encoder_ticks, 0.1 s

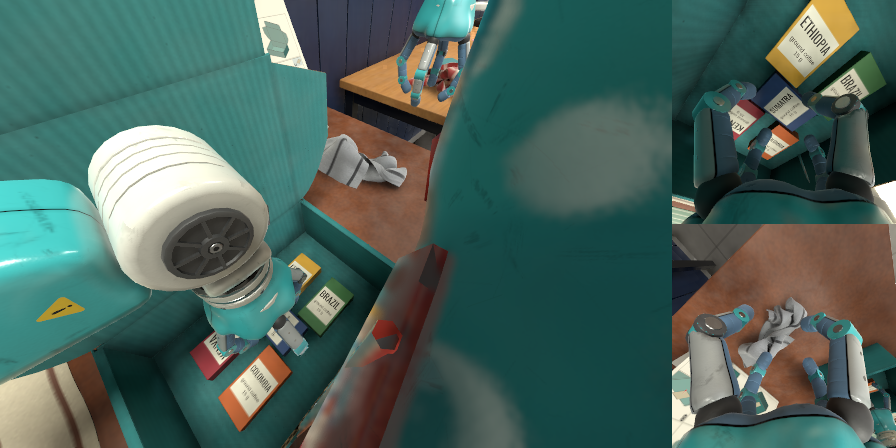R joints 8 121 -52 129 91 -38 -67, 213 -515 184, 1 0 -100, -2 100 0, 78, tips 0 -49 123, 33 0 123, 0 43 123, -30 0 123. L joints 59 -4 -90 86 -124 83 6, 230 -89 45, 0 1 -100, -15 -99 -1, 51, tips 0 34 123, 47 0 123, 0 -30 123, -45 0 123. Torso joints 564. Base. Head -58 52. Camera 116 -64 351, 33 -52 -79, -85 -53 0
2134,3420,1456,3518,3087,1616,1288,78,0,-49,123,33,0,123,0,43,123,-30,0,123,2722,2005,1030,3030,638,2991,2115,51,0,34,123,47,0,123,0,-30,123,-45,0,123,564,0,0,2048,1388,2640

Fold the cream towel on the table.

2134,3420,1456,3519,3087,1616,1288,78,0,-50,123,32,0,123,0,42,123,-29,0,123,2758,2022,1067,3094,671,3040,2142,51,0,35,123,46,0,122,0,-30,123,-46,0,123,564,0,0,2048,1390,2640
